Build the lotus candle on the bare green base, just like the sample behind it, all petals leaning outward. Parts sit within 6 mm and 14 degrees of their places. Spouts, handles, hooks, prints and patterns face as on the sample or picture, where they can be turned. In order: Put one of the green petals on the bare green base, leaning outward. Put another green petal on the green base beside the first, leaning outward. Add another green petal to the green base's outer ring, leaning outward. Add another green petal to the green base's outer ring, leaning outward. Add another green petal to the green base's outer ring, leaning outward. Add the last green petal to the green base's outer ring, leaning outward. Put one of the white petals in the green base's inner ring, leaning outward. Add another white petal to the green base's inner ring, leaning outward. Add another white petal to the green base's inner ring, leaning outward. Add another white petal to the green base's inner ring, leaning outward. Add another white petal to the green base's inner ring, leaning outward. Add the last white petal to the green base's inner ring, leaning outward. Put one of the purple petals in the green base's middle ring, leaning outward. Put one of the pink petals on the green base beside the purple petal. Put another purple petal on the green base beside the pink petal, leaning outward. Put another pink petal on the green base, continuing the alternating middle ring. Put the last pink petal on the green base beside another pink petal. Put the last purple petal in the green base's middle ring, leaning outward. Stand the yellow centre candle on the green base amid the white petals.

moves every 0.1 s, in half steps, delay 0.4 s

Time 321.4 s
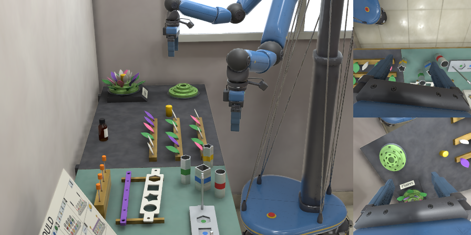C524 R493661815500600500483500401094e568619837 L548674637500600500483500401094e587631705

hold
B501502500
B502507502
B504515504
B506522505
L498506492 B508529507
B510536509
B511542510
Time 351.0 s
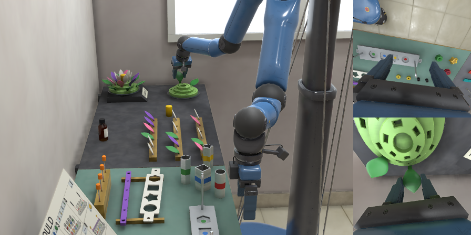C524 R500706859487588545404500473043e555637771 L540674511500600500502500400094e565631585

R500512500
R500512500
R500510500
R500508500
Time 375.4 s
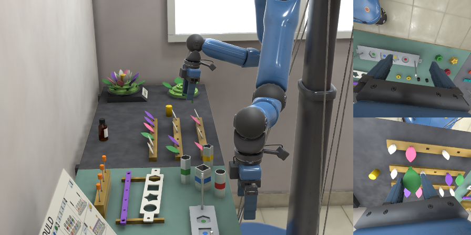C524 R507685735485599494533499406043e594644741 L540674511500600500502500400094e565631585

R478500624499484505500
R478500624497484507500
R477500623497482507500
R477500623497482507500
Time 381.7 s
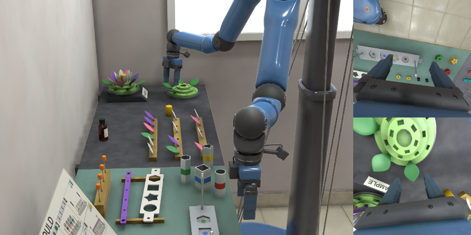C524 R489700824492599491572500431057e549635772 L540674511500600500502500400094e565631585

R499496380509518511500
R498500378506518510500
R499502377503516510500
R499502380498516508500
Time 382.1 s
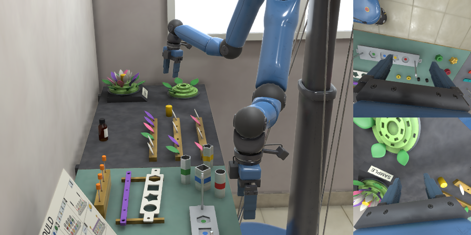C524 R489687810487599499566508425057e557641759 L540674511500600500502500400094e565631585

R500502379495516508500
R499502377495516503500
R500502374493516500500
R500500374490516499500
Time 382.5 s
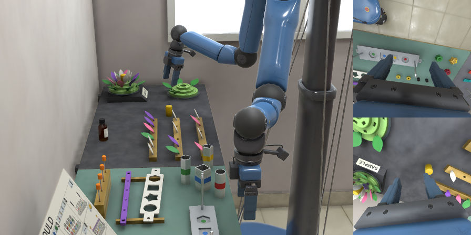C524 R489686783480598508554518418057e571645744 L540674511500600500502500400094e565631585

R503502375488516495500
R503502375489516493500
R502502373488516488500
R503502375489516486500
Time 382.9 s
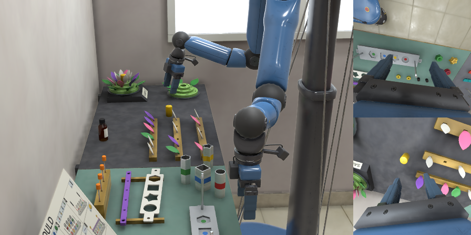C524 R489686756478597508543517411057e579646741 L540674511500600500502500400094e565631585

R503502375490514483500
R503502372492514479500
R503500372493516476500
R506500373496516474500
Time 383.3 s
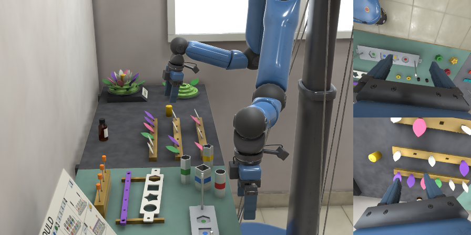C524 R489687728483599503532508406057e576646740 L540674511500600500502500400094e565631585

R507500375498516473500
R506510380501516474500
R506522389504514475500
R507544417504514479500
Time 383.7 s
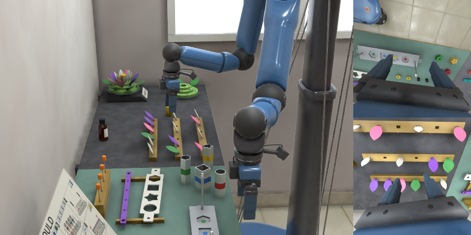C524 R490687701498600499521500402057e563644733 L540674511500600500502500400094e565631585

R504560449503512482500
R502556476503508489500
R500542493
R501524502499500498500
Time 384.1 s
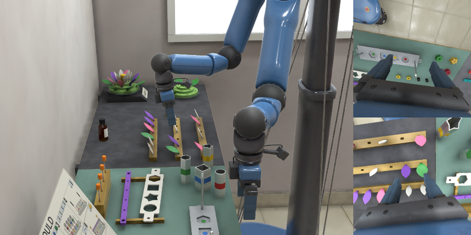C524 R492689675517599500509499400057e548638720 L540674511500600500502500400094e565631585

hold
hold
hold
R500516500
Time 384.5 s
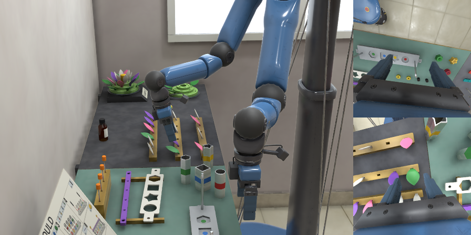C524 R492701668526597501503501400057e542633714 L540674511500600500502500400094e565631585

R497536499
R497548499
R498550501
R500540500499502503500
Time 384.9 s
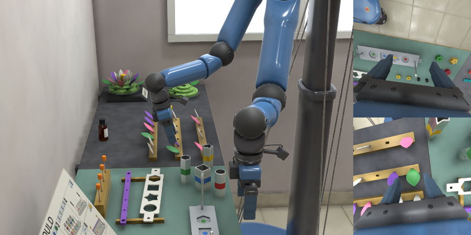C524 R493702668526596501503500400057e541633714 L540674511500600500502500400094e565631585

R500526500
R500510500
hold
R500500500500500500494
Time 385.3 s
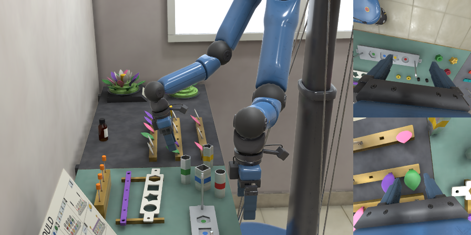C524 R492712668527596501503500400057e539631712 L540674511500600500502500400094e565631585

hold
hold
hold
R501498502500500500493
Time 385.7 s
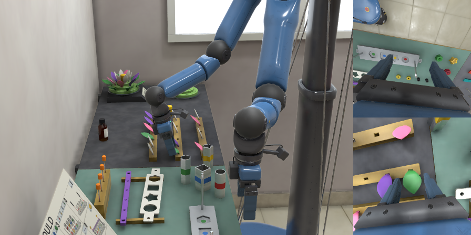C524 R492715668526597501502500400057e538630711 L540674511500600500502500400094e565631585

hold
R500500500
R500500500500500500494
hold
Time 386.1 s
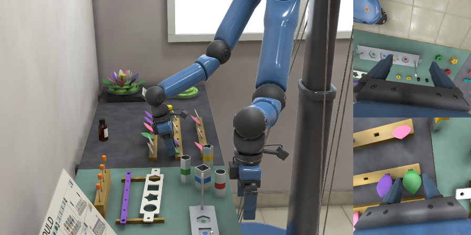C524 R492715668526597501502500400051e538630711 L540674511500600500502500400094e565631585

hold
hold
R500486500500500500494
R500468500
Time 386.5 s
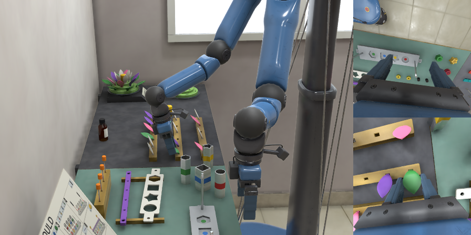C524 R492715668526597501502500400044e538630711 L540674511500600500502500400094e565631585

R502444499500498500500
R501422502499496503500
R500406507498486508500
R500406516497474514500
R503424545496470516500
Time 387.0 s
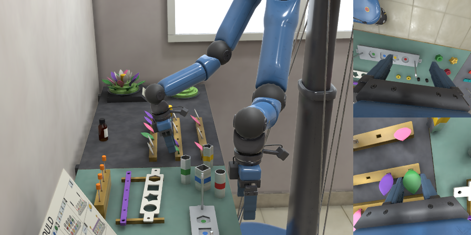C524 R492712668526597501502500400043e539631712 L540674511500600500502500400094e565631585

R505446579497468518500
R507472603499466522500
R509490618502464522500
R512498626504464523500
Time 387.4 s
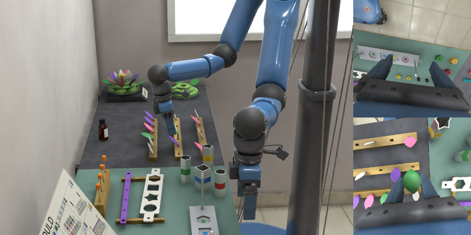C524 R492693669519598501513499401043e545636716 L540674511500600500502500400094e565631585

R510500627506462522500
R509500625511462519500
R511500624513464518500
R511502624514464515500
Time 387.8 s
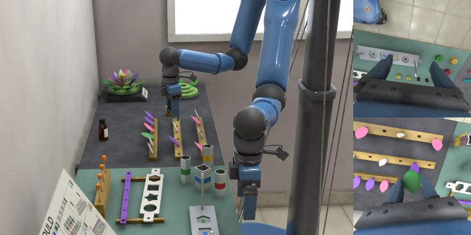C524 R493685690503600502537501407043e559643729 L540674511500600500502500400094e565631585

R512502626514462512500
R513500627516462507500
R514500626515464502500
R515502624514464501500
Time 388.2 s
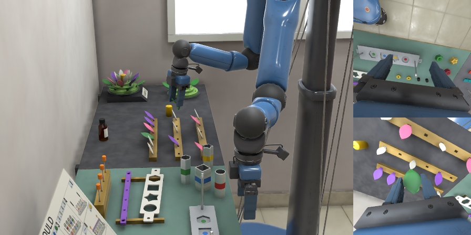C524 R496685717487599506561513422043e577646740 L540674511500600500502500400094e565631585

R515500624514462496500
R516502625512462493500
R516502625510464489500
R517502623506464487500
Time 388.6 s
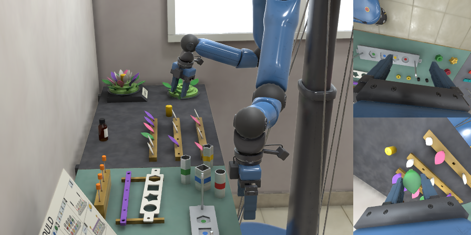C524 R499685745479597510579523443043e589645741 L540674511500600500502500400094e565631585

R517502623503462486500
R520502623500462484500
R520502623496462481500
R520506620493462481500
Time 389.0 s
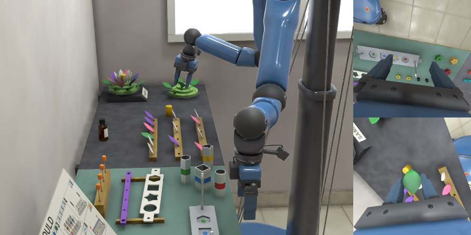C524 R502685772480597512592523469043e587645738 L540674511500600500502500400094e565631585

R520514616490462483500
R516532597488466484500
R513552573489470486500
R508568542492478491500
